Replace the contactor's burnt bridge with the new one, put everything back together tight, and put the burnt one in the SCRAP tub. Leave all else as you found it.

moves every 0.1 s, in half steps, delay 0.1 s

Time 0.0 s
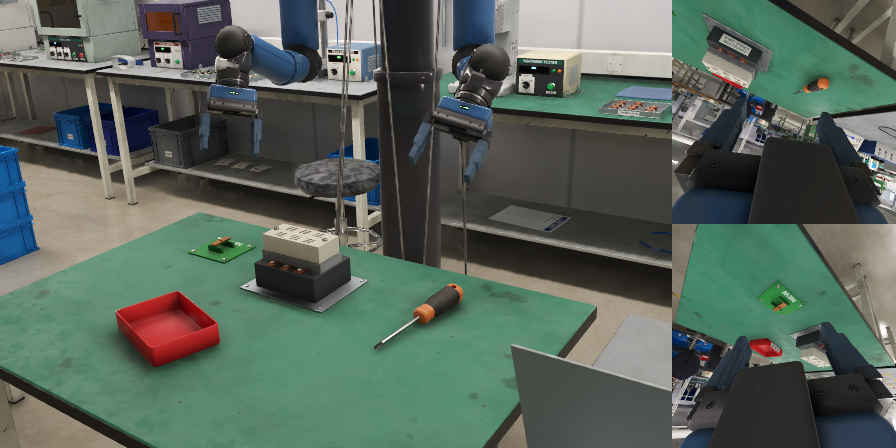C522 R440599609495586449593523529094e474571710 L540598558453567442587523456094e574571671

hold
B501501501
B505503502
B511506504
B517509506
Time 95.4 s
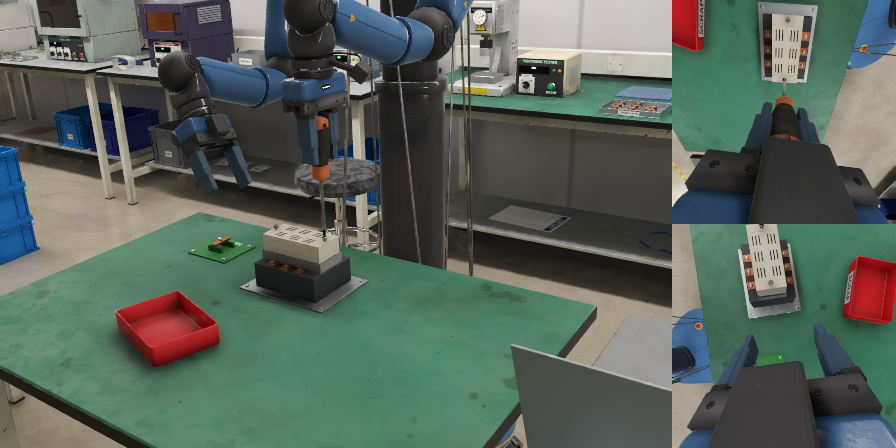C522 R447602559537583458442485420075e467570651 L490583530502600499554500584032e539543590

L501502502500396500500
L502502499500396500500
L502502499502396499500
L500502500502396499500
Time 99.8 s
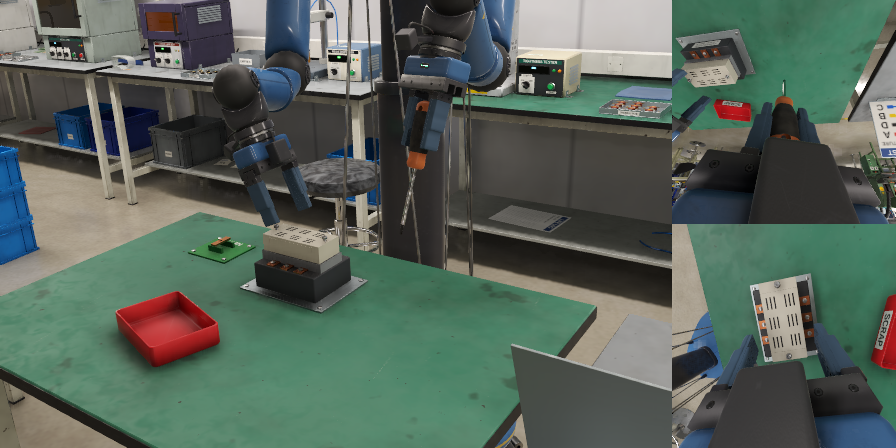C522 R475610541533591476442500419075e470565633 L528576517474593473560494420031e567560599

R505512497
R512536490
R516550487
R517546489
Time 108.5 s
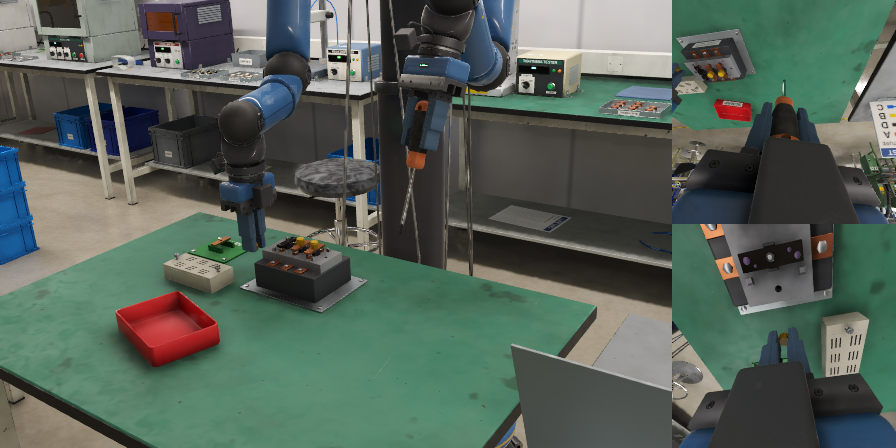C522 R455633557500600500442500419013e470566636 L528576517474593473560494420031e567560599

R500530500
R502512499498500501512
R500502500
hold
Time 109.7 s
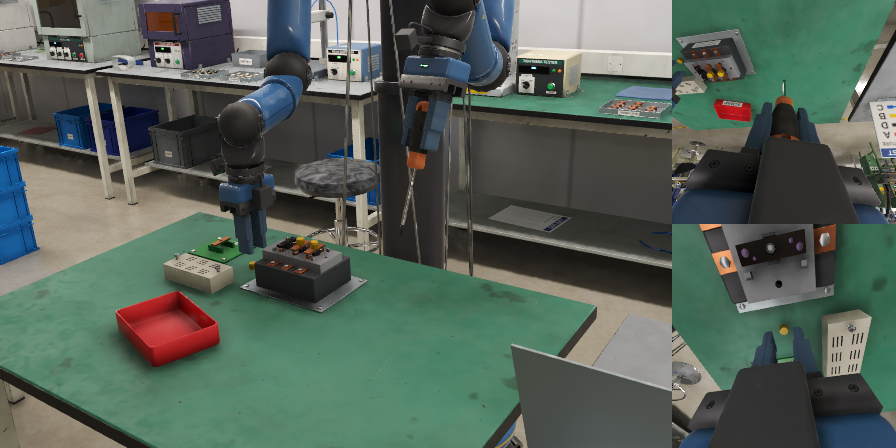C522 R457627556500600499441499419025e471566635 L528576517474593473560494420031e567560599

R553448453
R556458451
R553466453
R544474464
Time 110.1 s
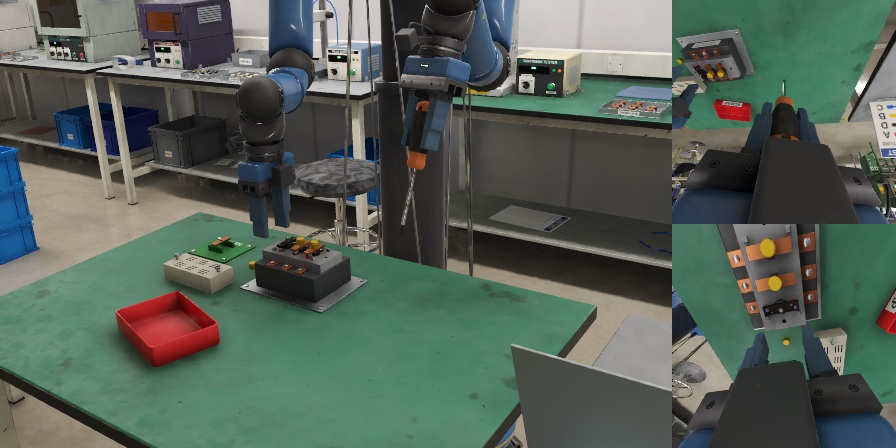C522 R469617546500600500442500419057e474562626 L528576517474593473560494420031e567560599

R530480476
R514490488
hold
hold
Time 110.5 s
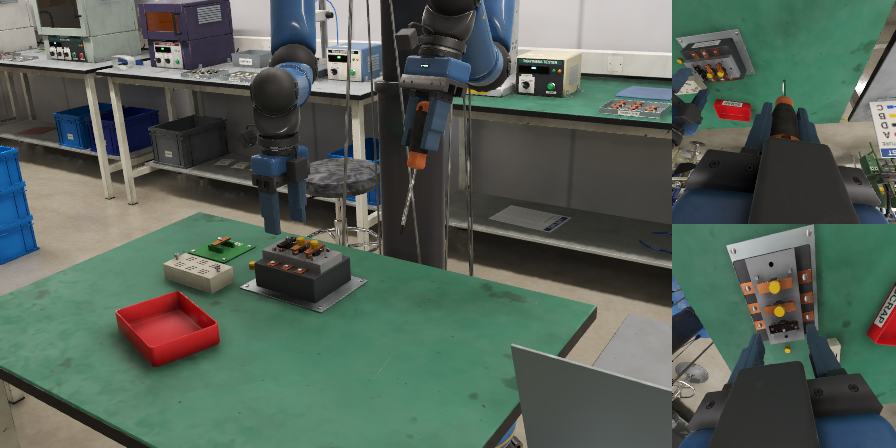C522 R473615542500600500442500419057e475560622 L528576517474593473560494420031e567560599

hold
R500516500
R500532500
R501534502
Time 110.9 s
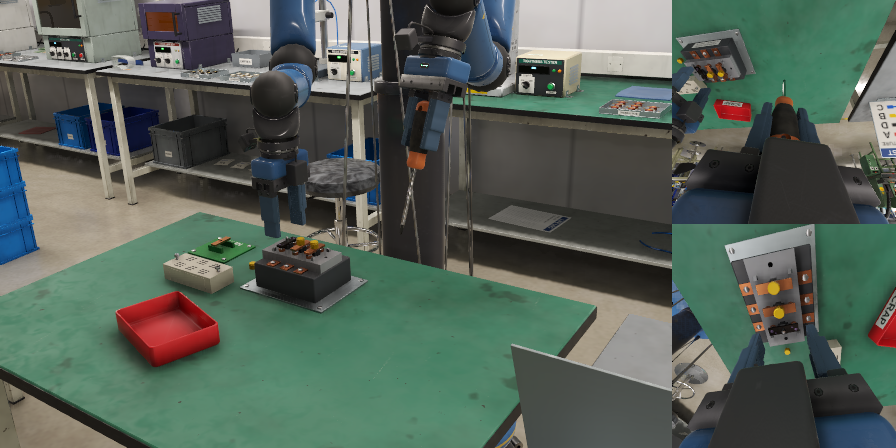C522 R473619542500600500442500419057e475560622 L528576517474593473560494420031e567560599

R501526502
R500516500
R500510500
hold
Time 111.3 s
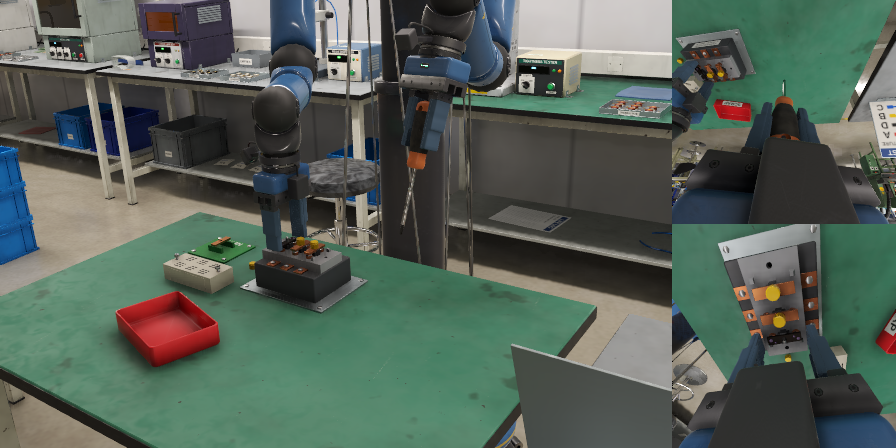C522 R473623542500600500442500419057e475560622 L528576517474593473560494420031e567560599

hold
R500498500501500502475
hold
hold
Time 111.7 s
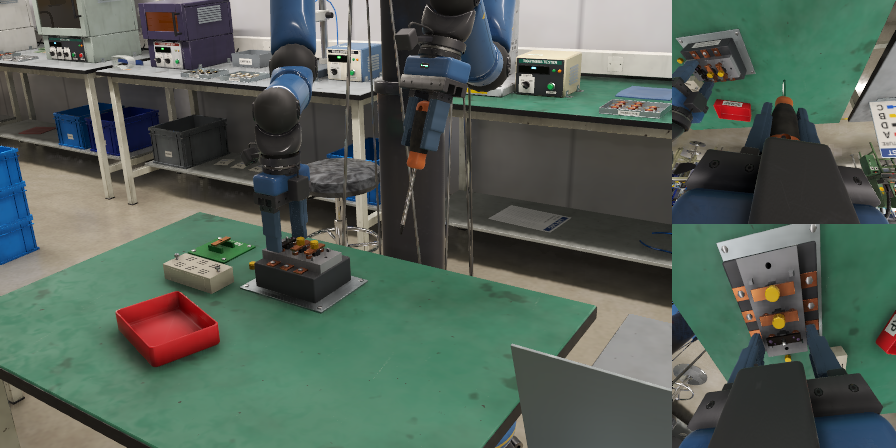C522 R473623542499600500442500419057e475560622 L528576517474593473560494420031e567560599

hold
hold
hold
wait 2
R495470503
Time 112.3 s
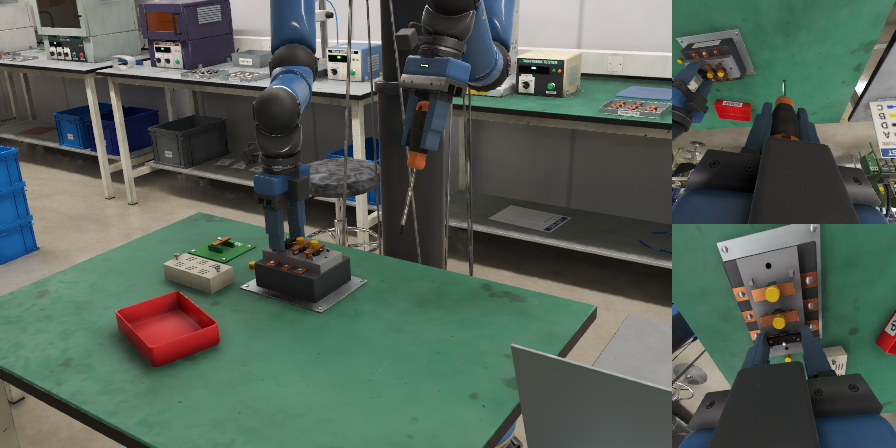C522 R473623542499600500442500419043e475560622 L528576517474593473560494420031e567560599

R484448505
R449466514500500500500
R414498523
R398518526
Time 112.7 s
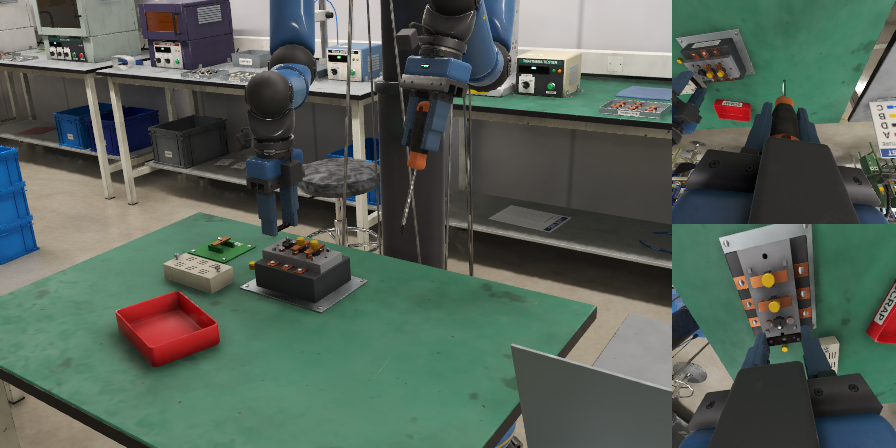C522 R466616544500600500442500419043e472561624 L528576517474593473560494420031e567560599

R397524525
R399524525500500500500
R399524525
R399524525
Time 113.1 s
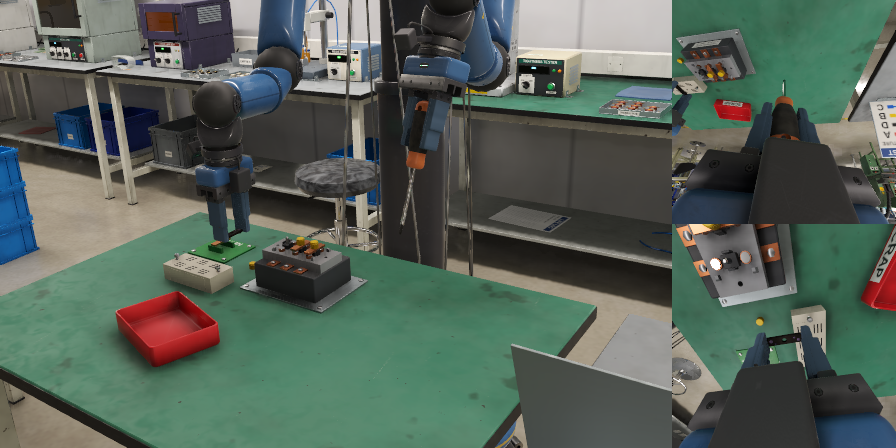C522 R443622550501600500442501419043e464562627 L528576517474593473560494420031e567560599

R399524525
R399524525
R402526526
R412540522
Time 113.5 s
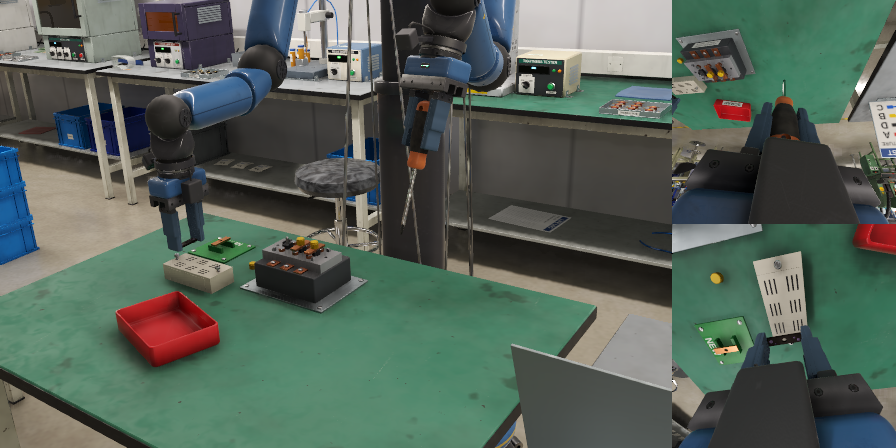C522 R423627555501600500442501419043e457560626 L528576517474593473560494420031e567560599

R430554517
R461554509
R486546504498500501500
R498528501
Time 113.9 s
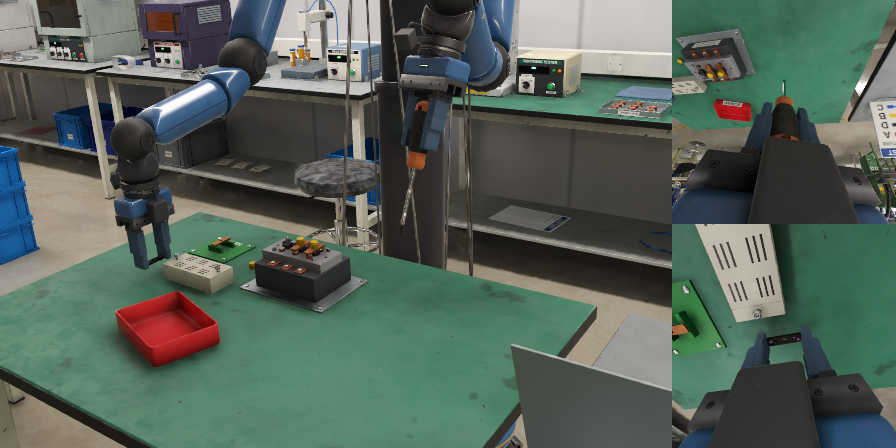C522 R408639558501600500442501419043e449556622 L528576517474593473560494420031e567560599

R502512499500500500512
hold
hold
R501502502
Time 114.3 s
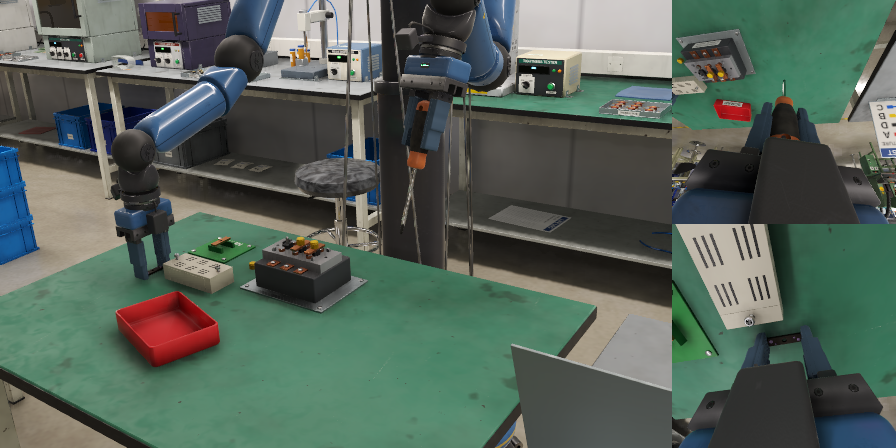C522 R408641558500600500442500419043e448555621 L528576517474593473560494420031e567560599

L500500500
hold
hold
hold
R505472504
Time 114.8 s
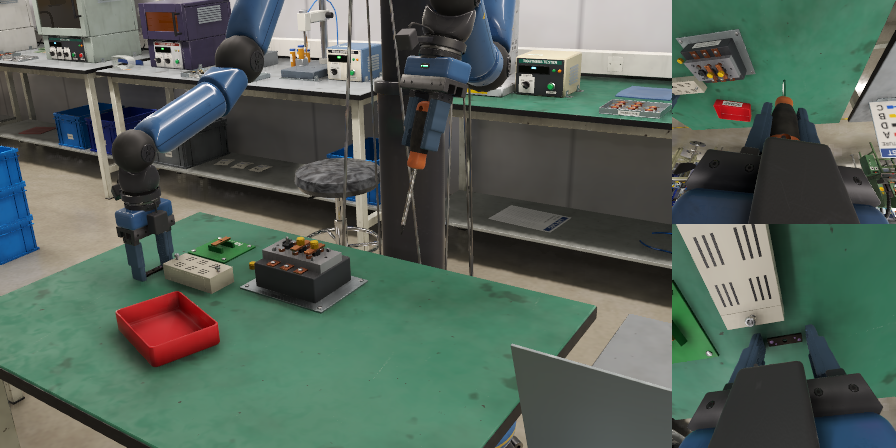C522 R408641558500600500442500419055e448555622 L528576517474593473560494420031e567560599

R512446511500500500505
R536446529
R561458549
R577472559
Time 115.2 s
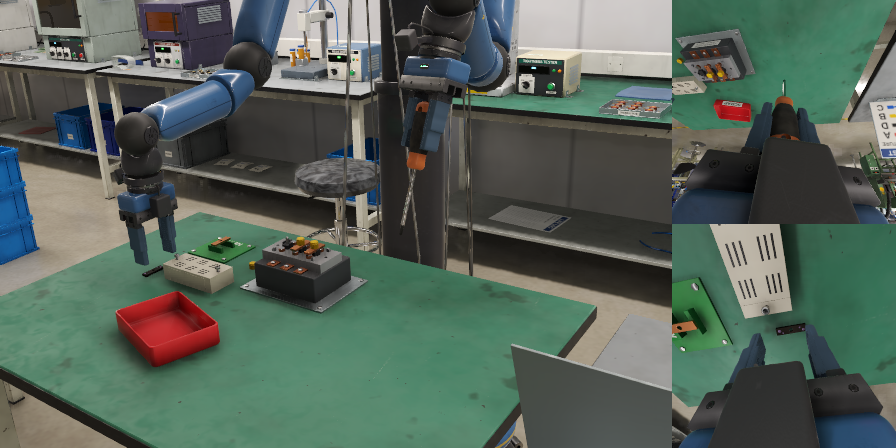C522 R413632563500600500442500419055e456563632 L528576517474593473560494420031e567560599

R582482563
R579488563
R573490557
R556502545
